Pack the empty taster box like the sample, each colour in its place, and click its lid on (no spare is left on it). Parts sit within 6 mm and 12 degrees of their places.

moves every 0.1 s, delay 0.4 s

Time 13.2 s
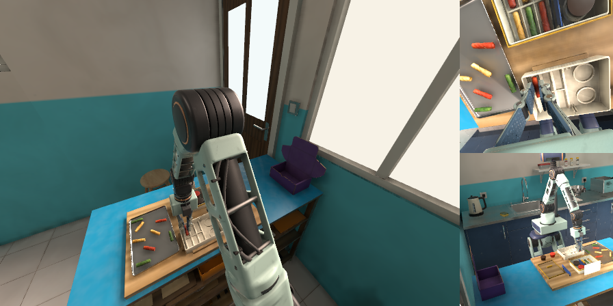C531 R453653354492600495587510547012e491517311

R500499500
R500496500
R500491500
R499482499503500495500
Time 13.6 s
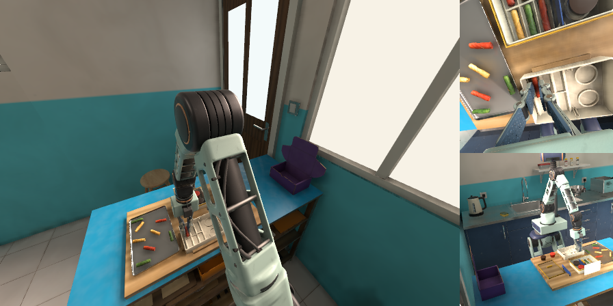C531 R453655354491599495587510547014e491517311

R496475499505499491505
R485477499504492493500
R475483500502484497500
R467490500500481499500
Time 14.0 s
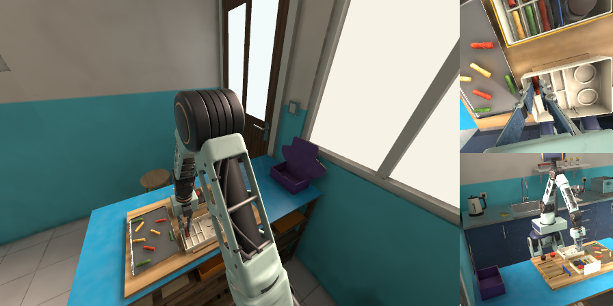C531 R453653354491599495587510547016e491516310

R463496499500481500500
R462500499500481501500
R463502499500481501500
R464506499500481501500
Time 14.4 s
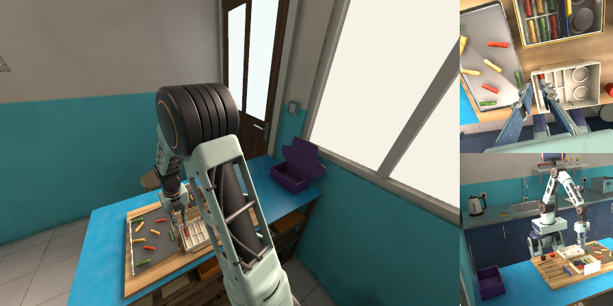C531 R445643354500600500579500561021e486515304

R466511499500481500500
R473516500500483500500
R482519499500486501500
R492516500500491501500
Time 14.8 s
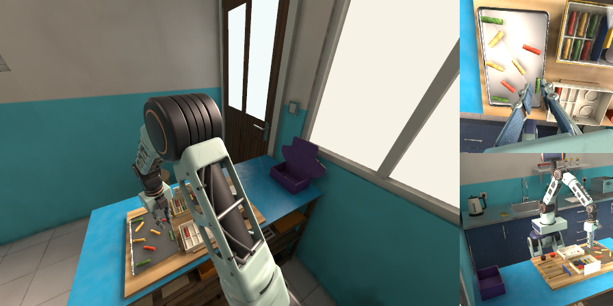C531 R428643353500600500558500581021e479520308

R497510500500495501500
R500505500501497501500
hold
R500500500500500500500
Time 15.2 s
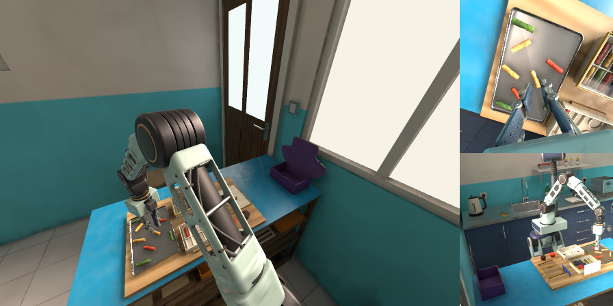C531 R418649353501600500539500592021e474526312

hold
R500500500
R500500500
R500502501
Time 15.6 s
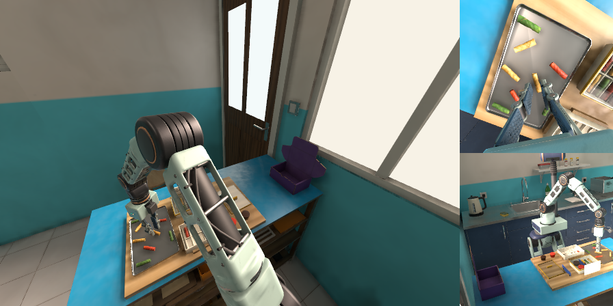C531 R417652353500600500533500594021e473527313

R499505502500499500500
R499507502
R499508501
R500507500
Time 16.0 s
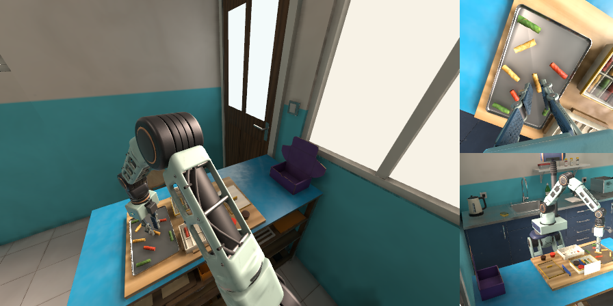C531 R417652353500600500534500594021e473527314

R500505500
hold
R500501500
R500500500500500500492
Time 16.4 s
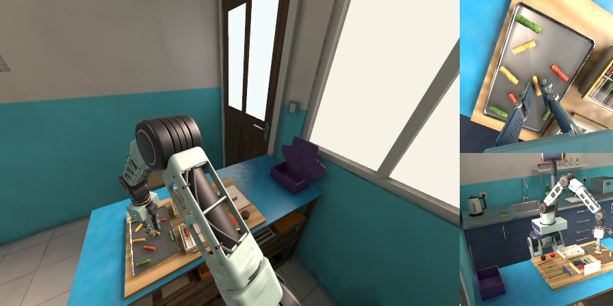C531 R417655354500600500533500594021e472529315

hold
hold
hold
R500499500
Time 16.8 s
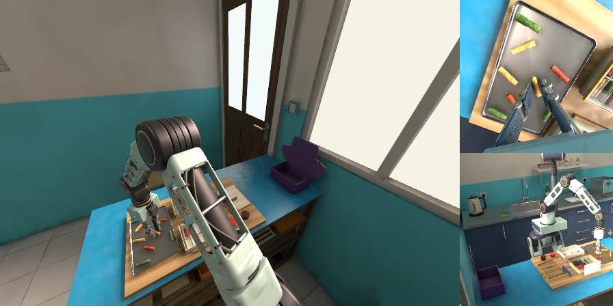C531 R417656354500600500533500594020e471529315

R500491500
R501482499500501500500
R507475497500507500500
R515473495500513500500
R525479493500515500500
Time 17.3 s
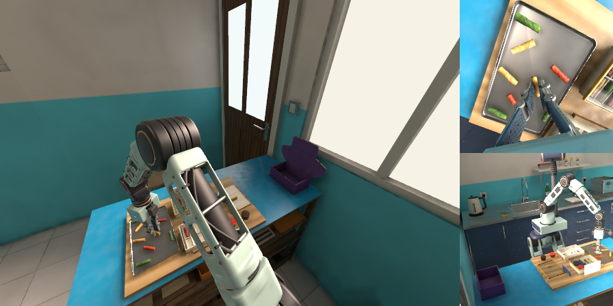C531 R417656354500600500533500594013e471529315

R533487491500516500500
R537494489500517499500
R537497489499517499500
R537499489499516499500
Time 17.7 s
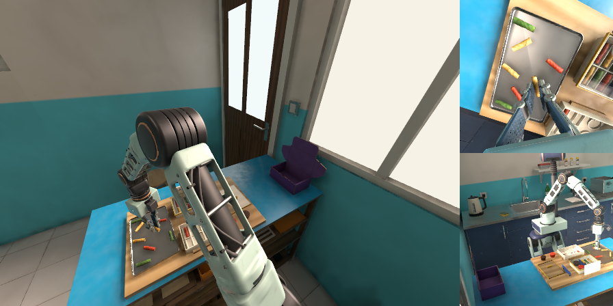C531 R422645352500600500545500589013e479521308

R537500489500516500500
R537502489500516500500
R537503489500516499500
R531506491499514499500
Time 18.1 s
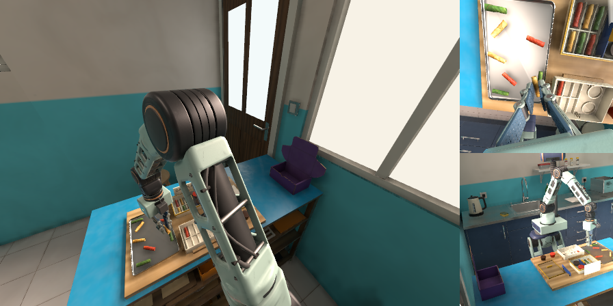C531 R438642347500600500566500575013e487514301

R524508493499512499500
R514509496500508499500
R506508498500504499500
R502504499500502500500
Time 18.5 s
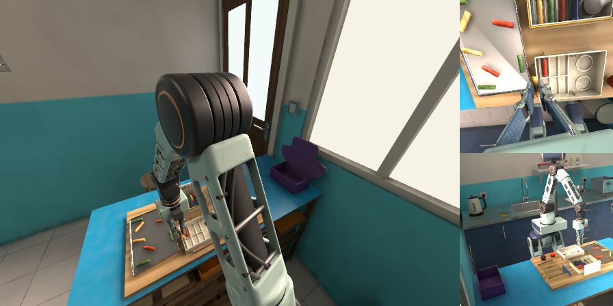C531 R452643343499600500581500559013e492510296

hold
hold
hold
hold
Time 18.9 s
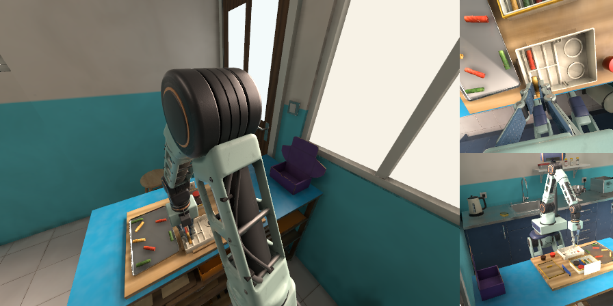C531 R459647341500600500588500548013e494509296

hold
R499506500498499503500
R499512500496499506500
R501515501496500506500
R501514501498500505500
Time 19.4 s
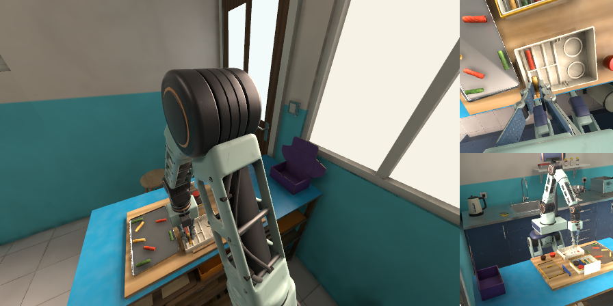C531 R459647341500600500588500547013e494509296

R500510501499500503500
R500507500
hold
R500501500500500500503
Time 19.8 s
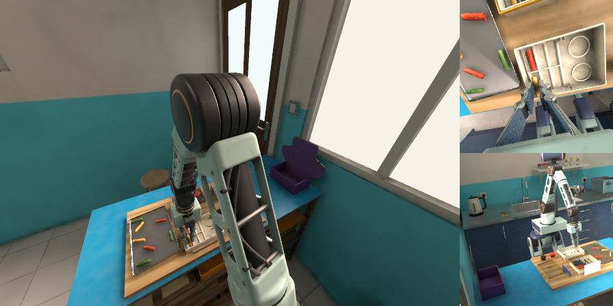C531 R459651341493600496587508548013e495511301

hold
R500499500
R500496500
R500491500501500499500
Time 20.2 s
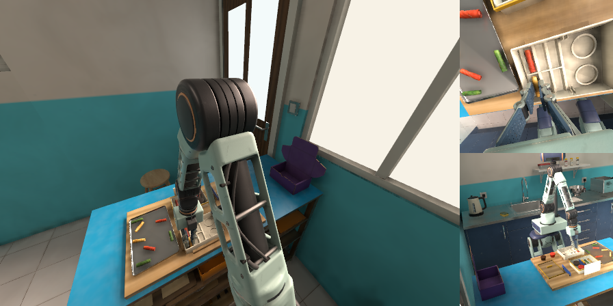C531 R459654341491599495587511548013e495512304

R499482500503500495500
R497476499505499491505
R488477500504492493500
R479483501501485497500
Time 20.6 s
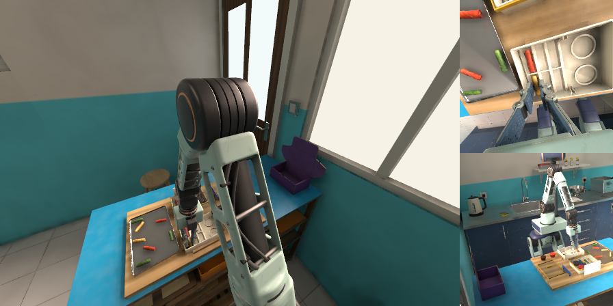C531 R459653341491599495587510548016e495512302

R474491501500483499500
R470496501500482500500
R468498501500482501500
R468499502500482501500
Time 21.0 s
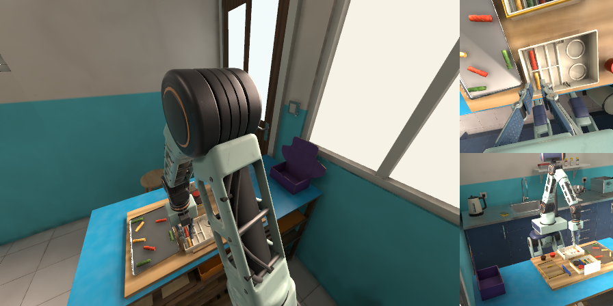C531 R457645341499600500585500553021e494509296

R470500501500482500500
R470501501500482500500
R469500502500482501500
R469500501500482501500
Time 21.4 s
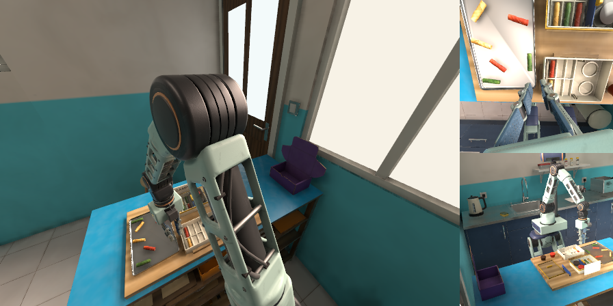C531 R444642341500600500568500573021e490511298

R470500501500483501500
R469501501500482501500
R470502502500482500500
R470504502500482500500
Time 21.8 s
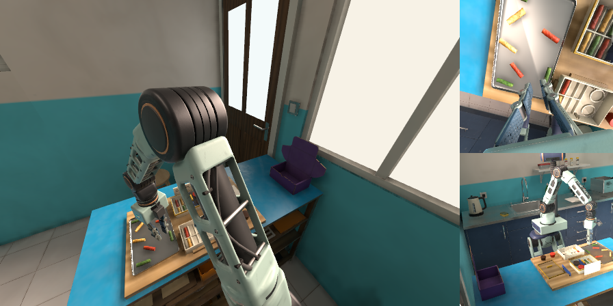C531 R429642342500600500542500591021e482516303

R471508501500482501500
R474513501500483501500
R481516501500485501500
R487517501500488501500
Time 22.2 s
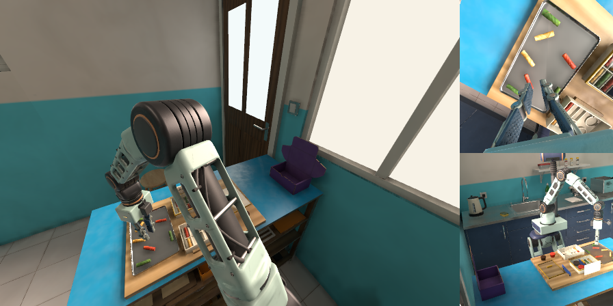C531 R415642343501600500515500599021e475522308

R494513501501491501500
R498509500501495500500
R500504499500498500500
R500501500
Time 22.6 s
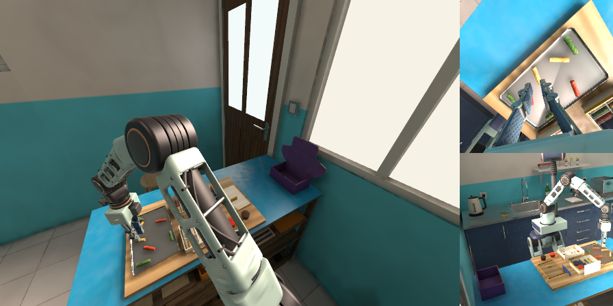C531 R405648343500600499491501600021e469529312

hold
hold
R499502502
R498505503
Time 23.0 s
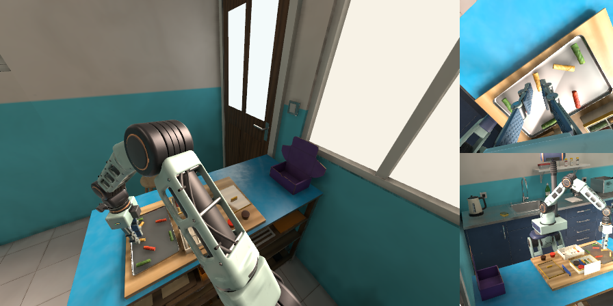C531 R404652344500600500484500599021e468530313

R498507503
R499508501
R500508500
R501506500
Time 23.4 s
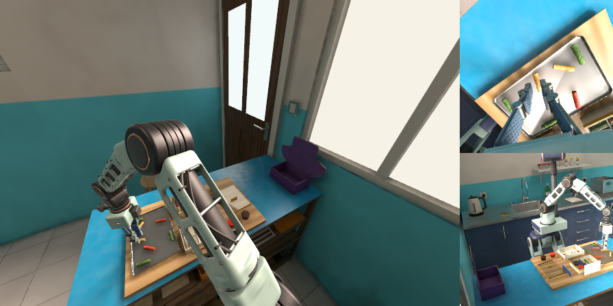C531 R404652344500600500484500599021e467531314

R500503500
hold
hold
R500500500500500500492
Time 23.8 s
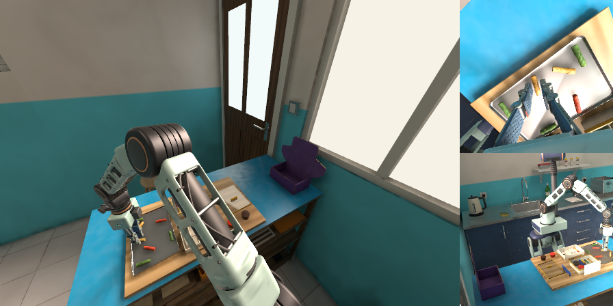C531 R403656345500600500484500599021e466533315

hold
hold
hold
R500498500
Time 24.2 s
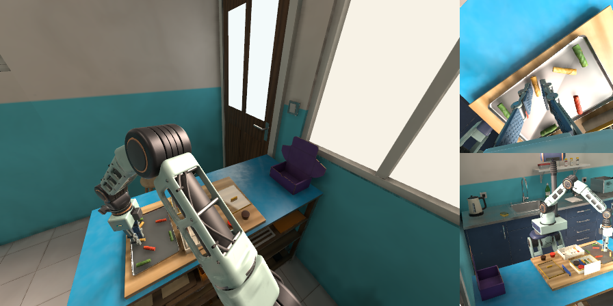C531 R403656345500600500484500599021e466533315

R500491500
R501483500500501500500
R505477501500507500500
R510476502500514500500
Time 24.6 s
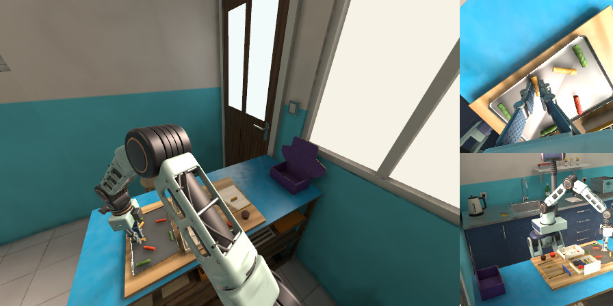C531 R403656345500600500484500599013e466533315

R519479504500517500500
R525485506500518500500
R529491507500518500500
R529496507500518499500
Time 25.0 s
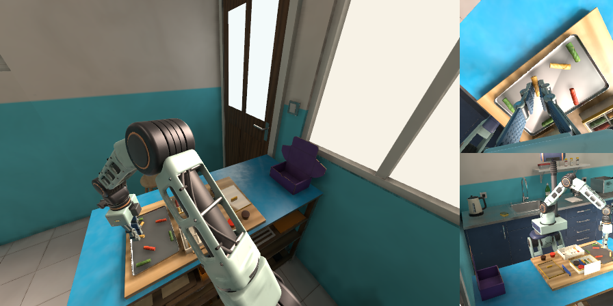C531 R405648345500600500491500600013e469529313

R529498507500518499500
R530499507500517499500
R531500507499518500500
R531500507500518500500
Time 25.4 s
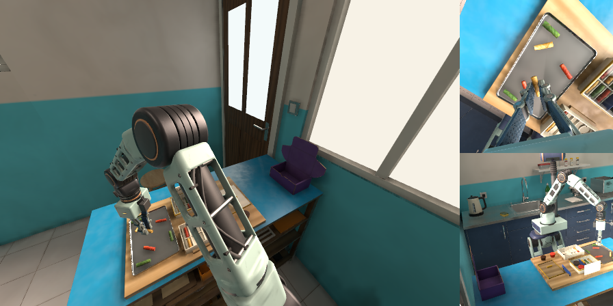C531 R416642347500600500519500598013e476522309

R531500507500518499500
R530500507500518499500
R530501507500518500500
R530501507500517500500
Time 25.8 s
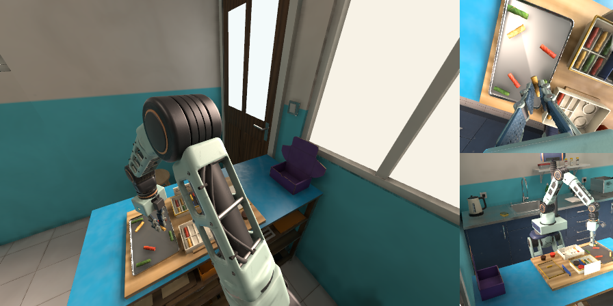C531 R431642351500600500548500588013e483517306

R530502507500517499500
R529504507499518499500
R524506506500516500500
R520507505500513500500
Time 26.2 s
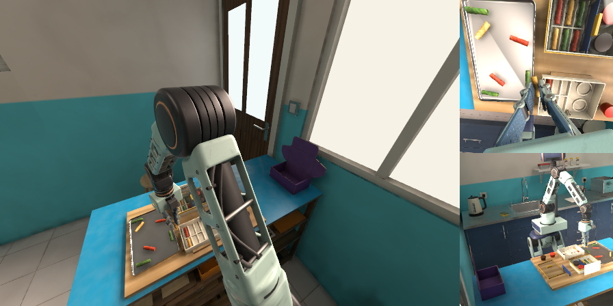C531 R445642354499600500570500571013e488514304

R512508502500509499500
R505507501500505499500
hold
R501501500
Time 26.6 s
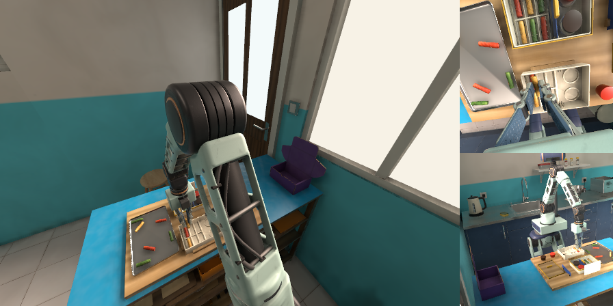C531 R455644356500600500584500554013e491513304

hold
hold
R500506500
R500513500500501500500
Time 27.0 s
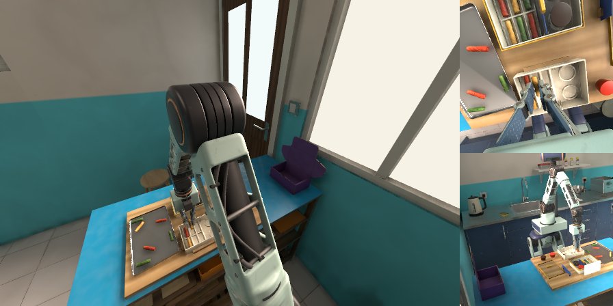C531 R457647356500600500588500548013e491514305

R500516500
R500515500
R500512500
R500508500
hold
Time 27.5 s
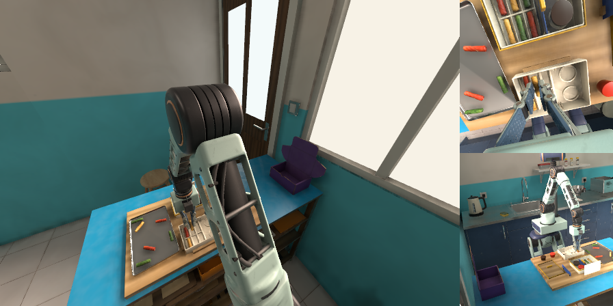C531 R457650356500600500588500548013e489516307

R500501500500500500503
R500500500
R500499500
R500495500
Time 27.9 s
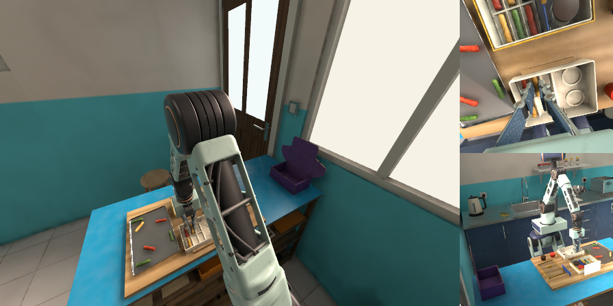C531 R457655356500600500588500548013e488517309

R500490500
R500482500
R499475499500498500505
R494478494500492500500
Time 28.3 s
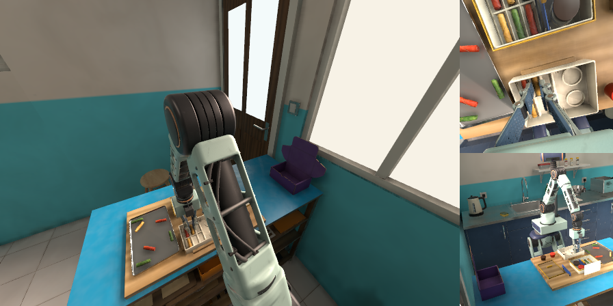C531 R458655356500600500588500548016e488517309

R488484489500485500500
R483491486500481500500
R481495484500481500500
R481498483500481500500
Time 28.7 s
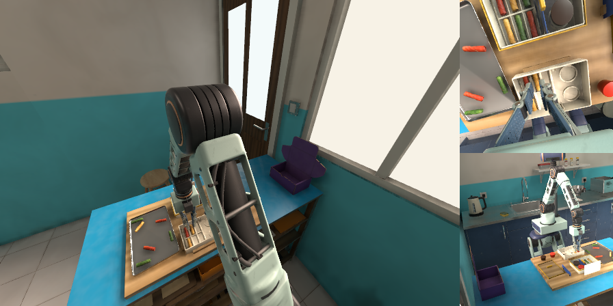C531 R457646356500600500587500550021e491513304

R481499483500481500500
R481499483500481500500
R480500483499481500500
R480500483499481501500
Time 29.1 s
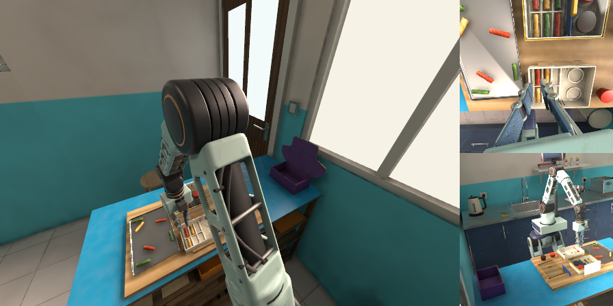C531 R450642350500600500572500569021e491512301

R481500483500481501500
R481500482500481500500
R481500483500482500500
R481501483500482500500
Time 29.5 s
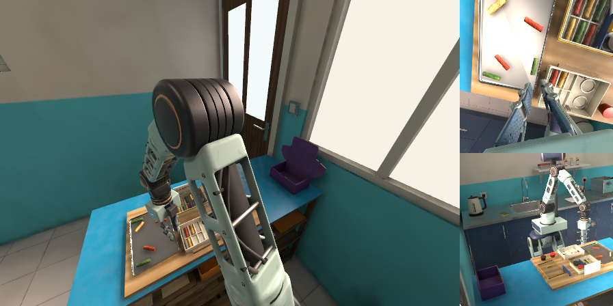C531 R441642342501600500546500589021e489512300

R481501483500481500500
R480503483499480501500
R481505483499481501500
R483509485500482500500
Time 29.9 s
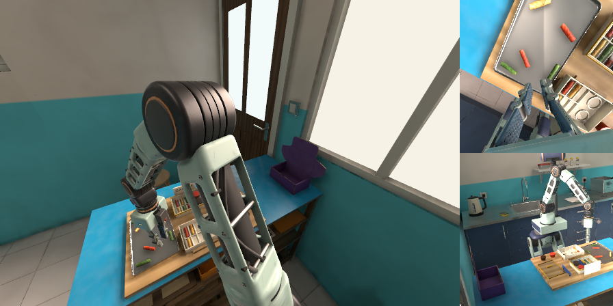C531 R432642335500600500518500598021e486513299

R484513486500481500500
R488515490500483501500
R493516494500486501500
R497513497500490500500
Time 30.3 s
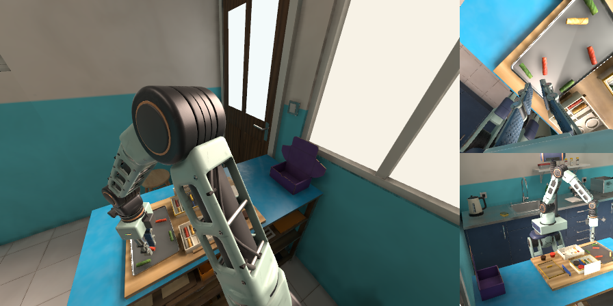C531 R425643328500600500493500600021e483514300

R499508499500494500500
R500503500
hold
hold
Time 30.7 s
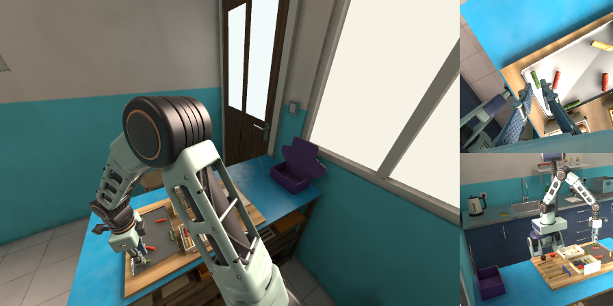C531 R419651323500600500465500594021e477519303

R499502500
R497505500
R497507500
R499507500
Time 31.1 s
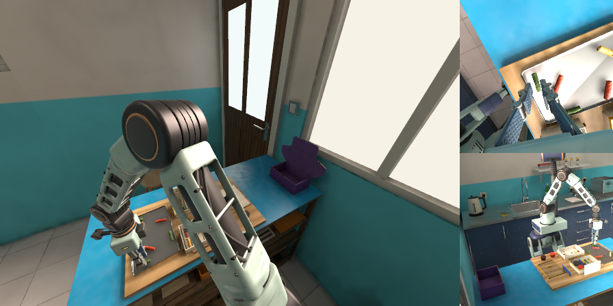C531 R419652323500600500462500593021e477519304

R500507500
R500506500
R500503500
hold
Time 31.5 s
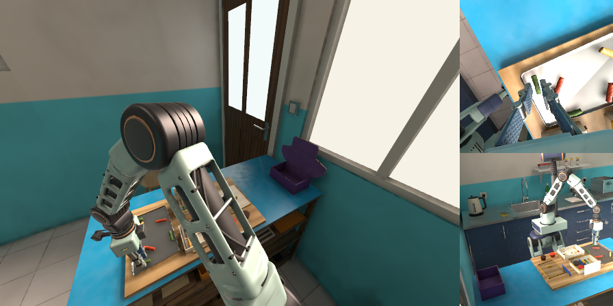C531 R418654323500600500462500593021e476520304

R500500500500500500491
hold
hold
hold
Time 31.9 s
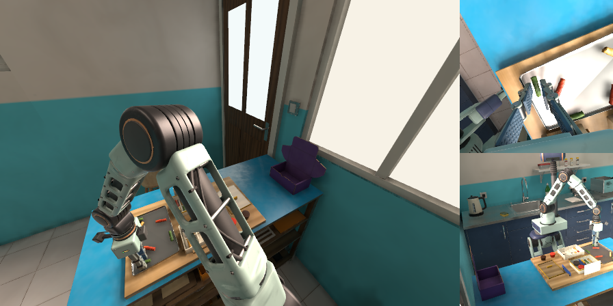C531 R418656323500600500462500593021e474521305

R500499500
R500491500
R501483500500501500500
R503479501500507500500
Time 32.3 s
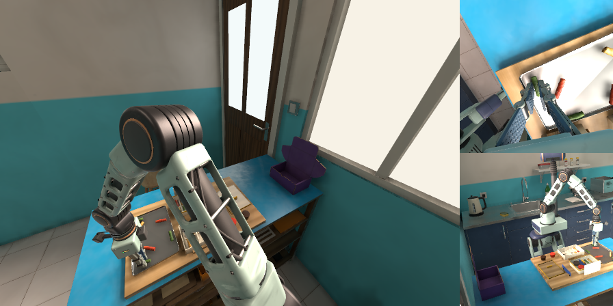C531 R418656323500600500462500593012e474521305

R506480503500513500500
R511483505500516500500
R516486507500518500500
R519490509500518500500
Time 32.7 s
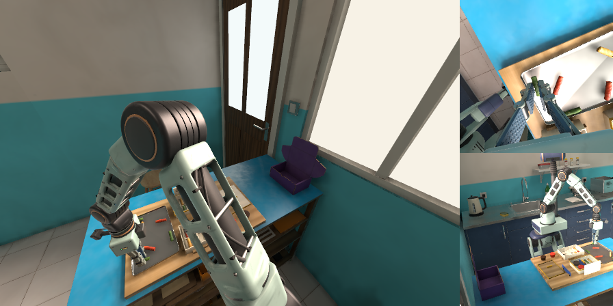C531 R419650323500600500467500594012e478518303

R520493510500517500500
R521496510499517499500
R521498510499518499500
R522499510500518499500
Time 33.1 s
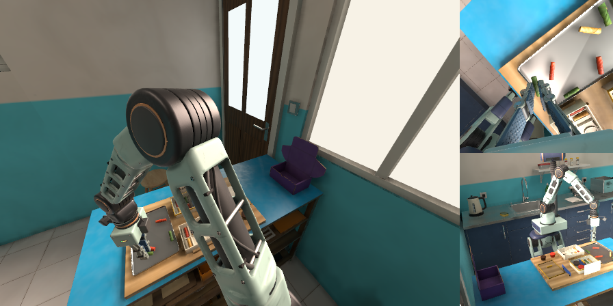C531 R425644326499600500492499600012e484514299

R521499509501517500500
R522500509500517500500
R521500510500517500500
R521500510500518499500
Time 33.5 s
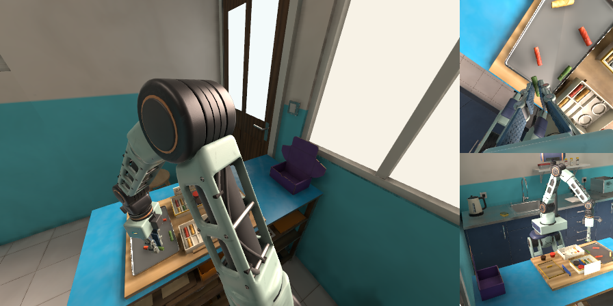C531 R434642330500600500519500598012e488512297

R521500510500518499500
R522500510500517500500
R522500510500517500500
R522501509500517499500
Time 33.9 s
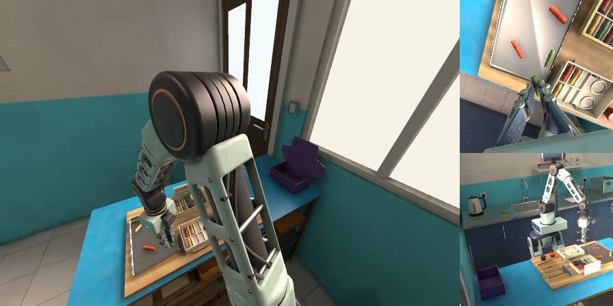C531 R444642334500600500544500590012e492510295

R521502510500517499500
R521503510500518500500
R521504510500517500500
R517506508500515500500
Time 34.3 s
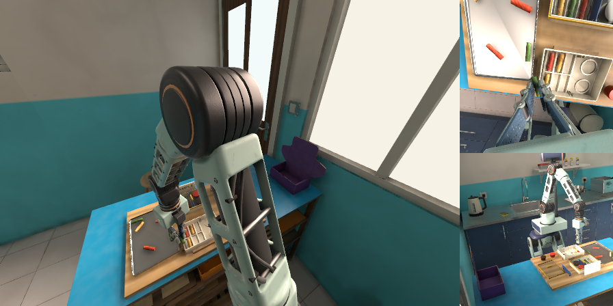C531 R454642339500600500566500575012e495509295

R512508506500512499500
R507507503501508499500
R503506501501505500500
R501503500500502500500
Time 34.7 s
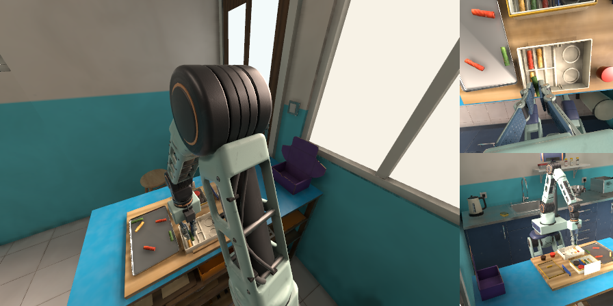C531 R462644343499600500583501555012e497509296

hold
hold
hold
R499506500
